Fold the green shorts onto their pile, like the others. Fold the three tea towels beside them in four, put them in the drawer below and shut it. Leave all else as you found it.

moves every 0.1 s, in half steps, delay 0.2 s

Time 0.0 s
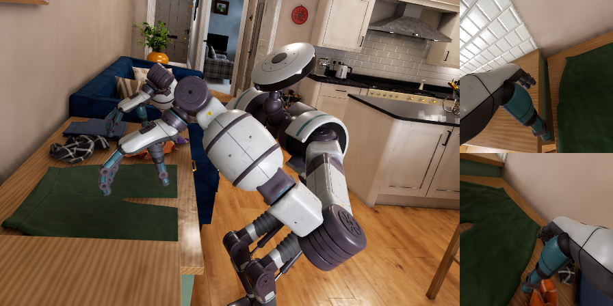C521 R415614572500600500412500453119t521486652i530630654m506630655e443617684 L456597438499600500588501547119t522514652i530370654m506370654e571601411

hold
R503498508500502500500
R507492521500504500500
R513486540500508500500
R520480559500512500500
R525476575500514500500
R529472589500518500500
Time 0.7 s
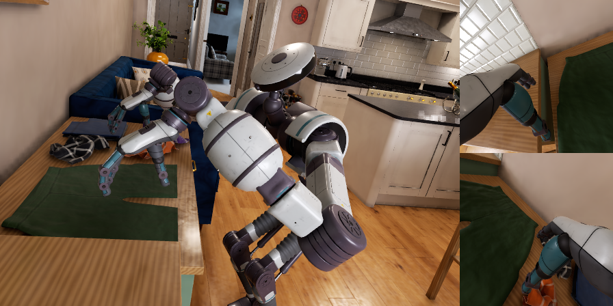C521 R419611582499600499409499459119t521486652i530630654m506630655e447614691 L456597438499600500588501547119t522514652i530370654m506370654e571601411

R531470594501520498500
R531468594501518498500
R528470586501516498500
R523474574500516500500
R519478564500514500500
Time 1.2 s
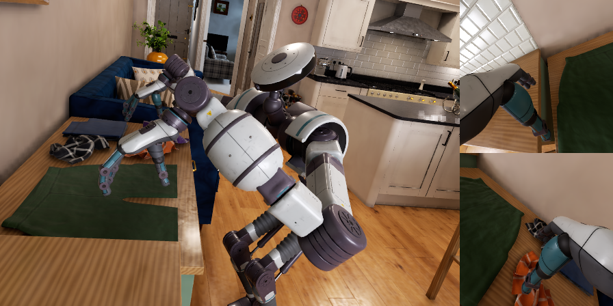C521 R426603605500600500403499474119t521486652i530630654m506630655e466596715 L456597438499600500588501547119t522514652i530370654m506370654e571601411

R520480562501512498500e615378569
R522478567501514498500e621390558
R526474573498514499500e624416547
R527472583498516499500e636428542
R528470590500518500500e644432534
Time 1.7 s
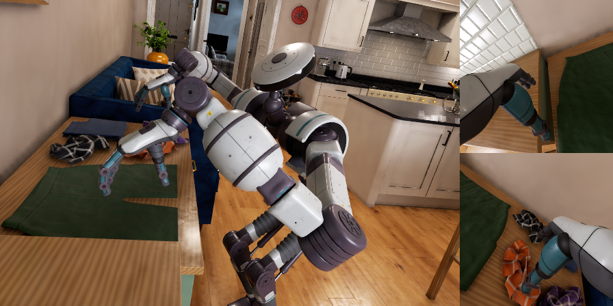C521 R431598620500600500401500485119t521486652i530630654m506630655e496569732 L456597438499600500588501547119t522514652i530370654m506370654e571601411

R531470594500520500500e644446525
R531468594500520500500e634466518
R531468594500518500500
R531468594500518500500
R531470594501520498500
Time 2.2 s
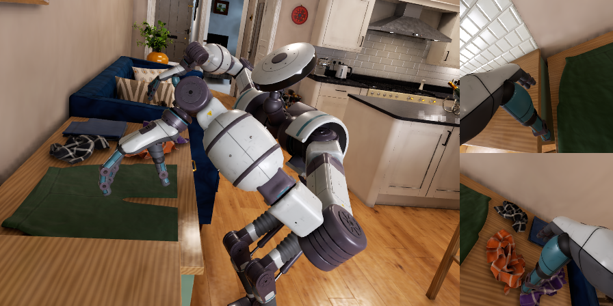C521 R439590645500600499400500501119t521486652i530630654m506630655e533557738 L456597438499600500588501547119t522514652i530370654m506370654e571601411

R531470594501520498500
R531470594501518498500
R529470593500518500500e587512492
R528472586502518501500
R525474575503516499500e544524497
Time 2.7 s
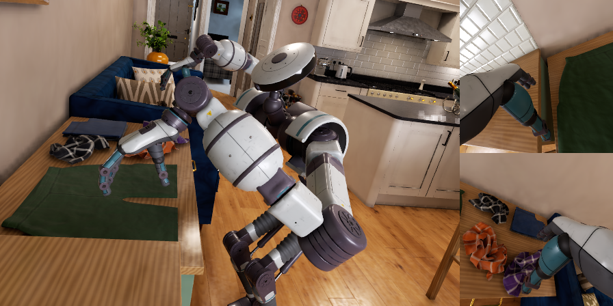C521 R447582670500600499402500519119t521486652i530630654m506630655e560557737 L456597438499600500588501547119t522514652i530370654m506370654e571601411

R519480556503512499500e515538505
R510488538501508498500e505532507
R504496522
hold
R501498498
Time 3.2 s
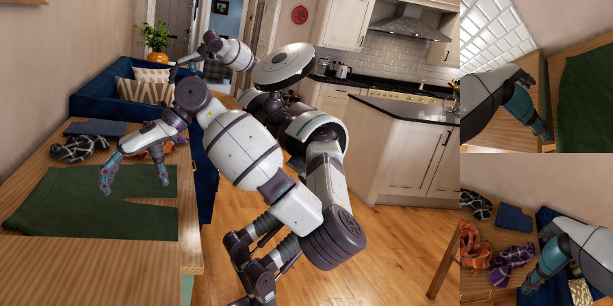C521 R452578684500600499404500528119t521486652i530630654m506630655e567564737 L456597438499600500588501547119t522514652i530370654m506370654e571601411

hold
hold
R498502499
R496502491497500501500
R492504480490500502500
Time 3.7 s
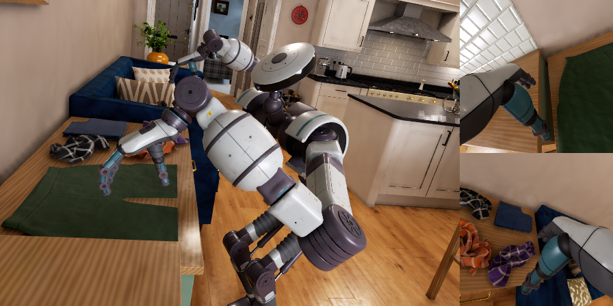C521 R452578683500600500404500528119t521486652i530630654m506630655e567564737 L456597438499600500588501547119t522514652i530370654m506370654e571601411

R488506470486498502500e487504503
R484508461481498502500e483502503
R481510448477498502500e480500504
R478510437470500501500e475502505
R477510426465500498500e470504507
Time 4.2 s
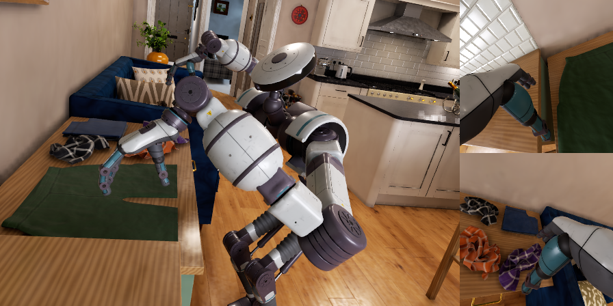C521 R448579672499599484404504526119t521486652i530630654m506630655e563564738 L456597438499600500588501547119t522514652i530370654m506370654e571601411

R477506417459500497500e466506505
R478504406454500497500e463508506
R479498400449502494500e459510506
R482494393443504489500e454510506
R485488387439506483500e450510506
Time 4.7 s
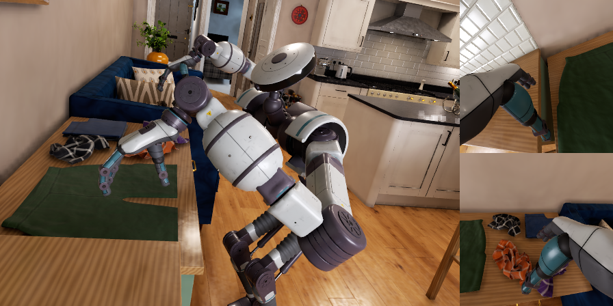C521 R443580650502587451404515524119t521486652i530630654m506630655e553565740 L456597438499600500588501547119t522514652i530370654m506370654e571601411

R486482385435508478500e446512504
R487474384431510472500e444514505
R490466387428510466500e441514502
R490460392424512460500
R486456399424514451500
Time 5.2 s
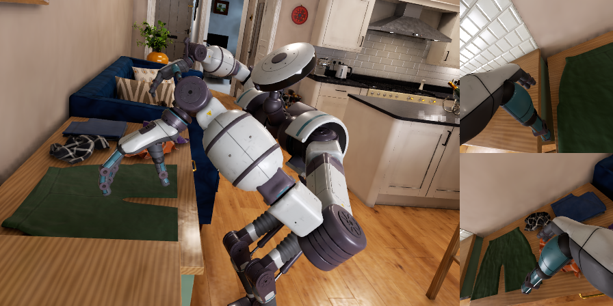C521 R440573618512544411413547512119t521486652i530630654m506630655e538568740 L456597438499600499588501547119t522514652i530370654m506370654e571601411

R480452407423516443500
R473452417423516434500
R466456429424516428500
R457462438426518420500
R448474447427518414500
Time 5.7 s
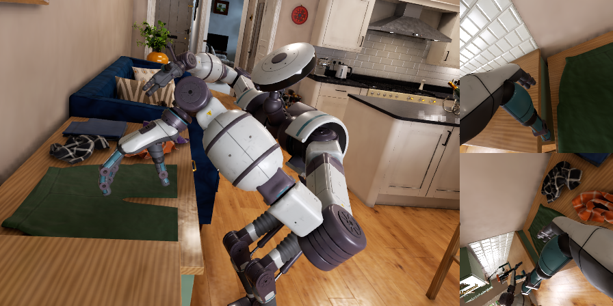C521 R433558594502473404449583476119t521486652i530630654m506630655e520572739 L456597438499600499588501547119t522514652i530370654m506370654e571601411

R442488455428516408500e420530480
R435506460431516402500e420534480
R432522466434516400500
R432536470438518401500
R437540475440520405500
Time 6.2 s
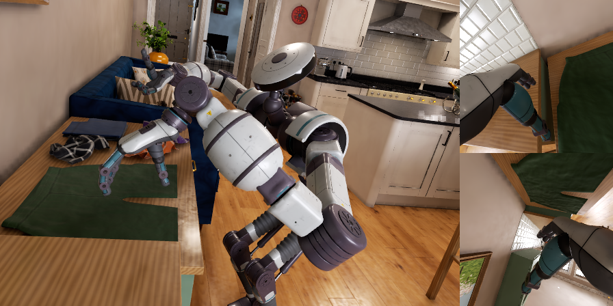C521 R415555584448441438510567427119t521486652i530630654m506630655e499578734 L456597438499600499588501547119t522514652i530370654m506370654e571601411

R443538480444522411500
R454532486448522420500
R463522493453524429500
R473508500460526437500
R483496507467528445500
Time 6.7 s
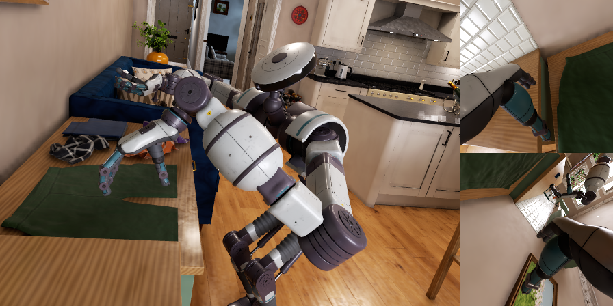C521 R399565582405478476523507403119t521486652i530630654m506630654e482584727 L456597438499600499588501547119t522514652i530370654m506370654e571601411

R492488512472528453500
R499486511475526456500
R502494505476526454500
R504508497477524448500
R505524485478520442500e439496452
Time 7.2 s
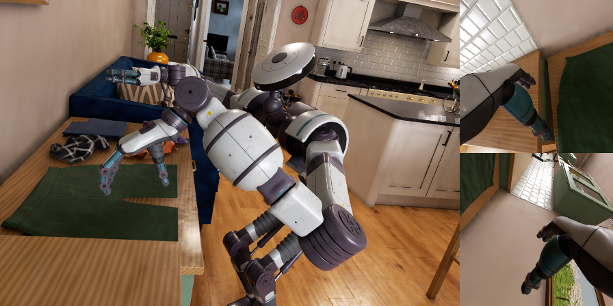C521 R397566585403524502491474404119t521486652i530630654m506630654e471586719 L456597438499600499588501547119t522514652i530370654m506370654e571601411

R506538470479518440500e436494445
R505548458478516442500e436500441
R506552452479514444500e438510440
R507552450482512446500
R510550449485512450500
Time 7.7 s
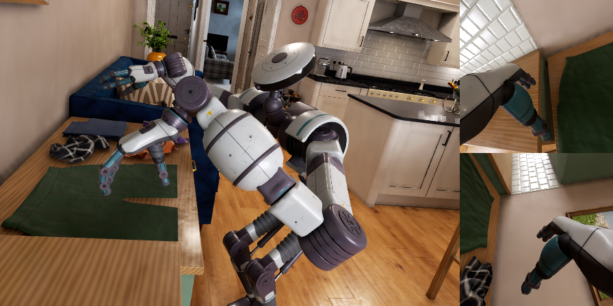C521 R399578577426567506464468412119t521486652i530630654m506630654e455586705 L456597438499600499588501547119t522514652i530370654m506370654e571601411

R512548450486512453500
R514544451488512458500
R516540454489512459500
R519536458492512462500
R520532461493512465500e469518451
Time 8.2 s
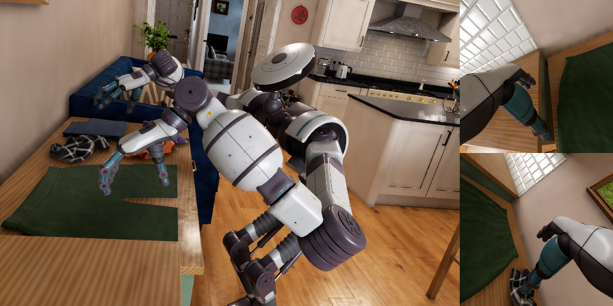C521 R405593563464593502441479422119t521486652i530630654m506630654e443589691 L456597438499600499588501547119t522514652i530370654m506370654e571601411

R521528463496510469500e472520457
R518524469497508471500e477516457
R516520472496508476500
R514518476497508479500
R514514480499506484500
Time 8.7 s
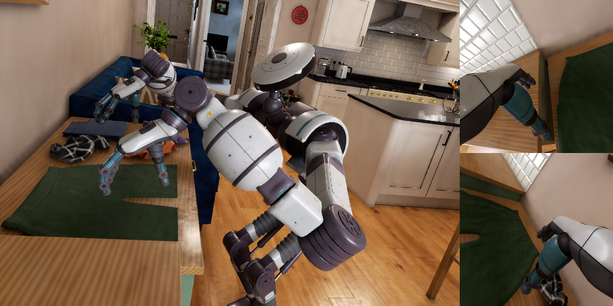C521 R410600555487599500431492428119t521486652i530630654m506630654e436593680 L456597438499600500588501547119t522514652i530370654m506370654e571601411

R513510484500504487500
R510508489499504488500
R506506492499502493500
R504502496500500496500
hold
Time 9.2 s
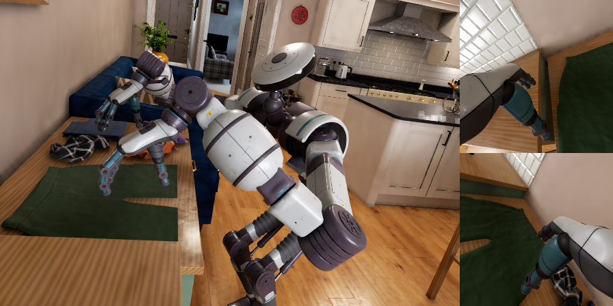C521 R414603551500600500428500431119t521486652i530630654m506630654e434594675 L456597438499600500588501547119t522514652i530370654m506370654e571601411

hold
R499500497
R493500483499502502500t500503501i500497501m500496500 L504500502500502500500t500497501i500503501m500504500
R487500464t500507501i500493501m500493500 L505500503500504500500t500493501i500507501m500507500
R478502442500504500500t500510501i500490501m500490500 L510502503500508500500t500490501i500510501m500510500
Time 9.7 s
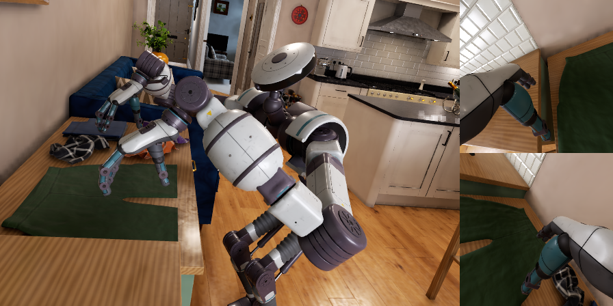C521 R414602550500600500428500431119t521487652i530629654m506630654e433594673 L456597438499600500589501546119t522513652i530371654m506371654e571601411

R472504423500506500500t500511500i500490500m500489500 L514502503500512500500t500489500i500510500m500511500
R465506409500508500500t500510500i500490500m500489500 L518504505500514500500t500490500i500510500m500511500
R461508400500508500500t500510500i500490500m500489500 L520506505502514501500t499490500i500510500m500511500
R460512397499508502500t500511500i500490500m500489500 L520508505502516501500t500489500i500511500m500511500
R463514401499508502500t500512500i500489500m500489500e481496405 L520508505500516500500t500489500i500510500m500511500
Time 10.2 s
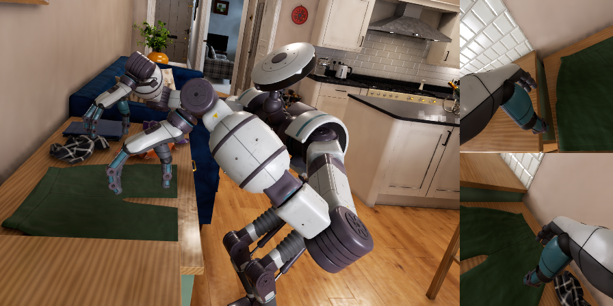C521 R406604530501600500424501435090t522503653i530612655m506613654e426595652 L460597440499600499593501537089t522497653i530388655m506387654e576602411

R465514404499508502500t500512500i500489500m500489500 L520510505501516498500t500488500i500510500m500511500
R465516409499508502500t500511500i500489500m500489500 L520512505501516498500t500489500i500511500m500511500
R466520411498508504500t500499500i500500499m500499500 L518514505502516501500t500490500i500505500m500505500
R467520414498508504500t500508499i500495499m500497499 L516516504502516501500t500498500i500504500m500505500
R470522418499508502500t500499500i500498500m500498500 L517516502500516500500t500498500i500503500m500503500
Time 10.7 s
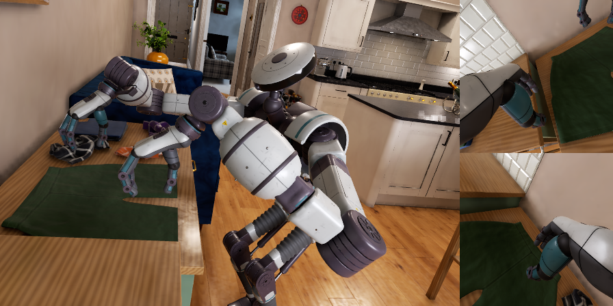C521 R396608503501600500419501441062t522517653i530599654m506599655e422595628 L465601441499600500598501521055t522479653i530403655m506403655e583603410

R470526422499508502500t500503500i500495500m500495500e502500425 L516516504500516500500m500501500
R472526427499508502500t500501500i500499500m500500501e504496435 L516520504503516499500t500490499i500508499m500503499
R472526430498508504500t501516498i500491499m500496499 L516522504503514499500t500499500i500501500m500501500
R475528434498508504500t500501500i500499500m500499500 L516524504500514500500t500495500i500504500m500503500
R476532436499508502500t499500500i500499500 L516526504500516500500t500503500i500497500m500500501
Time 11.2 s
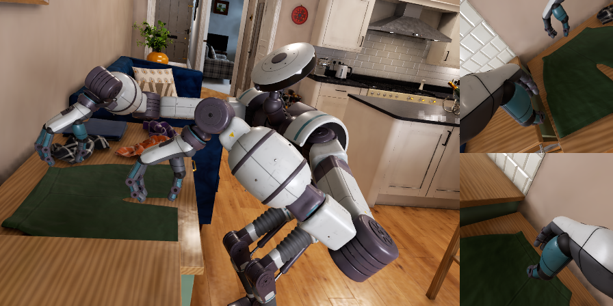C521 R389614485500600500415500447051t522523653i530593654m506595655e423595608 L469605442500600500600500509045t522474653i530410654m506407654e591605410

R477532439499508502500i500503501m500500501 L513526500500516500500t500502500
R480530443499508502500 L513528500502516501500m500499500
R481532448499508502500m500499500 L513530502502516501500
R482534451499508502500 L514532503501516498500
R483536453499508502500 L513540502501514498500e530500502
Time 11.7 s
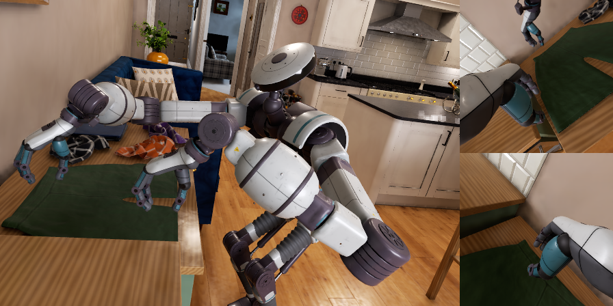C521 R383622469500600500412501453050t521523653i530593655m506594655e426597592 L473612442499600500600501494049t521477653i530407654m506407655e598606410

R485542459499506502500 L511552501500512500500
R488548462499506502500e514512469 L512570499500510500500
R488554465e513516471 L511584501502510501500
R490554470499504502500e512520472 L510588498502510501500
R491550478499504502500e511522479 L510580498500510500500
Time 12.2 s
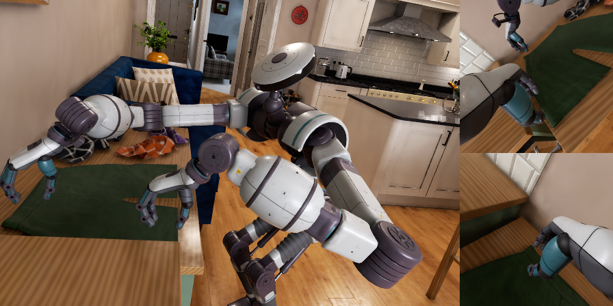C521 R380634458500600500409500458049t521523653i530593655m506593655e430600580 L476628443500600500599500483050t521477653i530407654m506407654e606608412

R495538484e508516484 L507562499500506500500
R496524491 L504542500500504500500
R499512497500502500500 L502522501
hold
R501502498 L500500500
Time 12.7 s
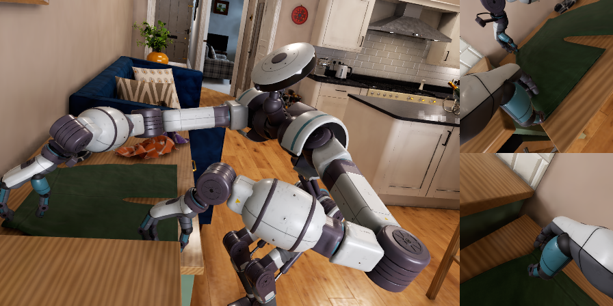C521 R378642454500600500408500460049t521523653i530593655m506593655e432603576 L477643442500600500597500477050t521477653i530407654m506407654e611610413

hold
R500502500 L500502500
R500510504499500502500 L497512501501500503500
R499522506496500503500 L493522501
R499530506 L491528500500502504500
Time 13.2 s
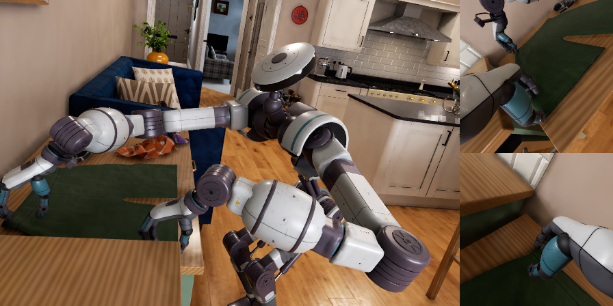C521 R378643454499600500408499460049t521523653i530593655m506593655e432604577 L477643442500600500597500478050t521477653i530407654m506407654e611610413

R497528505499500502500 L491526500
R500520504499500502500 L496518500501500503500
R502512501 L498514499
R500510500 L498510499
R497510496 L498508499
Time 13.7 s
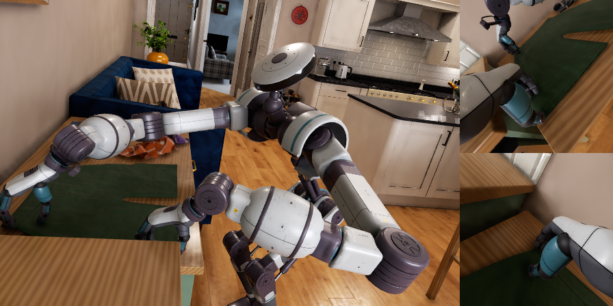C521 R379649456497600498408497460049t521523653i530593655m506593655e431608579 L475647442498600501597502477050t521478653i530407654m506407654e611612413

R497510496
R498510499t501500501
L500506500m499499500
hold
Lt500499501
hold
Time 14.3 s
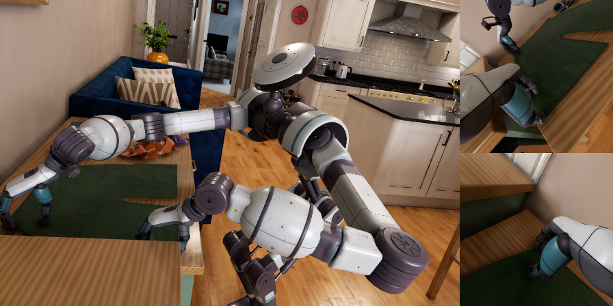C521 R378650456498600498408497460050t521523653i530593655m506593654e432608579 L476647442498600501597502477050t521478653i530407654m506407654e611612413

Rt501499500
Lt501499500m501500500
Rt501502500i500497500m500498500 Lt501496500i500501500m501501500
R501510498t500505500i500494500m500495500 L496508498t500493499i500504500m500505500
R504508500i500494500 L494508499
R504510502t501505500i500494500m500495500 L493506501i500504500m500505500
R504510502t501505500i500494500m500495500 L493506501t500496500i500504500m500505500
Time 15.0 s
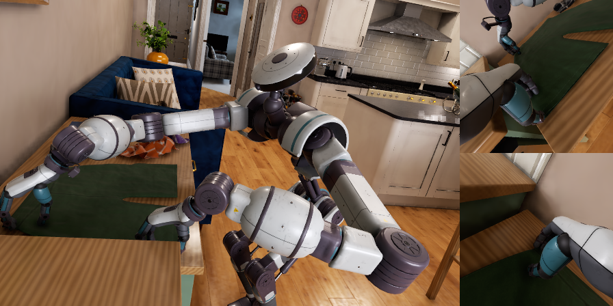C521 R379650456498600498408498460045t520525653i530589655m506590655e432609579 L475647442498600501597502477045t521475653i530409654m506409654e611612413

R504510502i500494500m500495500 L493506501i500504500m500505500
R504510502t501504500i500494500m500495500 L493506501t501496500i500504500m500505500
R504510502t501505500i500494500m500495500 L493508501t501495500i500504500m500505500
R504510502i500494500m500495500 L493508501i500504500m500505500
R504508500t500505500i500493500m500494500 L491506500t500495500i500504500m500505500
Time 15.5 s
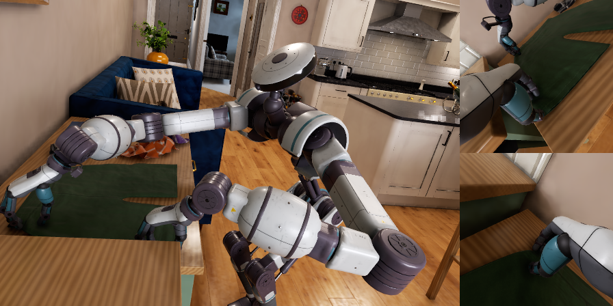C521 R380650456498600498408497460032t521530653i530580655m506584655e431609580 L474647443498600501597502477035t521471653i529415654m506417654e609613413

R504510502t500505500i500493500m500494500 L491506500t500495500i500505500m500505500
R504510502t501505500i500493500m500494500 L491508500t500494500i500505500m500505500
R504510502t501505500i500493499m500494499 Lt500494500i500505500m500505500
R504510502t501505500i500493499m500494499 L494506499t500494500i500505500m500505500
R504510502t501505500i500494500m500494500 L491506500t500494500i500505500m500505500
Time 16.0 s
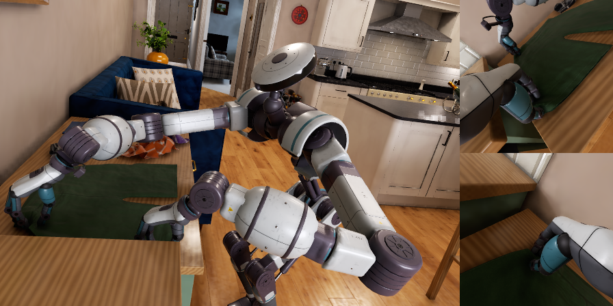C521 R382649457498600498408497460016t521536653i530570655m506576655e431610581 L472647443498600501597502477024t521467654i529421655m506424654e607614413

R502510501t501505500i500495500 L491508500t500493500i500505500m500505500
R502510501t501505500i500494499m500495500 L494508499t500493499i500505500m500505500
R504510502t501506500m500494500 L494506499t500493499i500505500m500505500
R504510502t500507500m500494500 L493508501t500493500i500506500m500505500
Rt500504499m500498499 Li500506500m500506500
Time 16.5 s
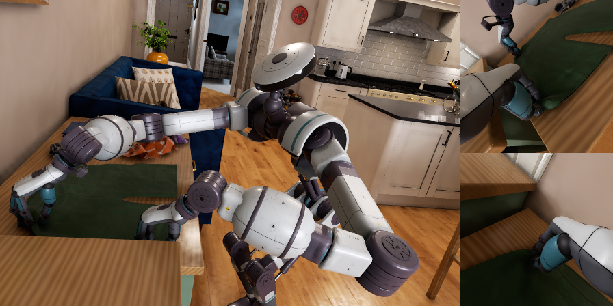C521 R383649457497600498408497460005t521541654i530564655m506570655e431610582 L471647444497600501597503477009t521459654i529429655m506432655e606615413

R502512501t502518495i499488496m500494497 L498506499t500499500i500506500m500506500
Rt503531488i499479491m501489494 Li500507499
R500510500t505540482i498473487m501486493 Lt501487496i500508497m501504497
Lt503472491i500515493m501508495
Lt505460484i499522489m501512493
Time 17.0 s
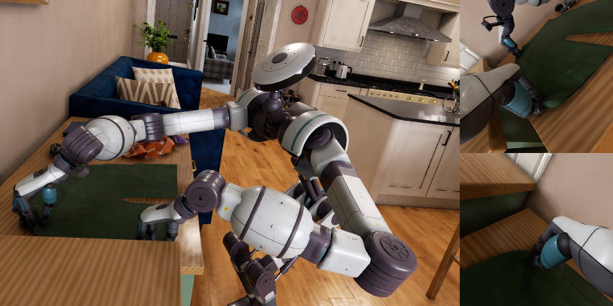C521 R383649458497600498408497460000t521544654i528563655m506563653e431610582 L470647444497600501597503477002t521459654i530435656m505437656e605615413

Lt505458481i498525487m501514492
hold
Lt505460482
hold
R498508499 L498506499
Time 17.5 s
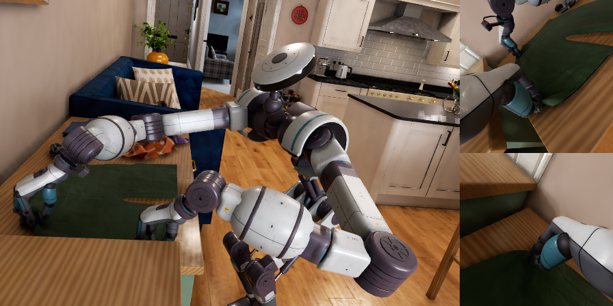C521 R383650458498600498408497460000t521545653i531563655m506562653e431610582 L470647444497600501597503477000t522455654i531434655m504436655e606615413

R499502502 L498498504
R497496505 L498486508
R497486510498500499500 L496470516497498501500
R497476514 L497454523
R496468521496500500500 L496444530496498500500
R495464522 L496440534496498498500
R495464524496500498500 L495438538496496498500
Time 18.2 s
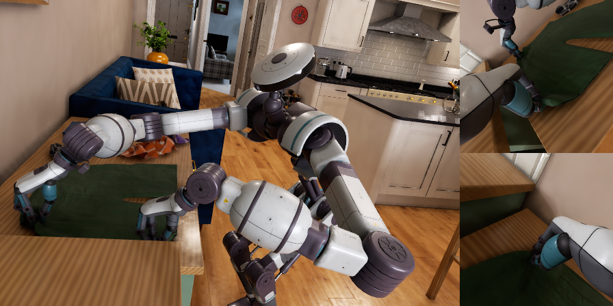C521 R383646460498600497408497460000t521545653i531563655m506562653e429609586 L469640447497600499597503478000t522454654i531434655m504436655e602615412

R496466525496500498500 L493440541496496500500
R495468529496502498500e489486530 L492442543496496500500
R495466529496502498500 L492442547496496500500
R496466530496500498500 L492444547494496499500
R495470531495500497500 L493446550494498499500e440484499
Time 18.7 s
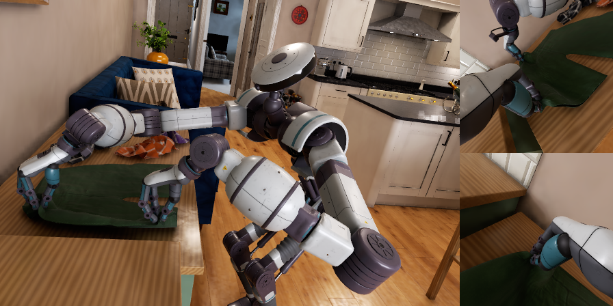C521 R382636467499600493408496461000t521545653i531563655m506562653e427606593 L468623459497600495598502481000t522454654i531434655m504436655e590613412

R495472533494500499500 L491450554494498499500e437480500
R494472535494502499500 L491452554494496499500
R494474535495502497500 L492454556494496499500
R494474535495500497500 L491454558494496499500
R495476538495500497500 L489458562494494499500
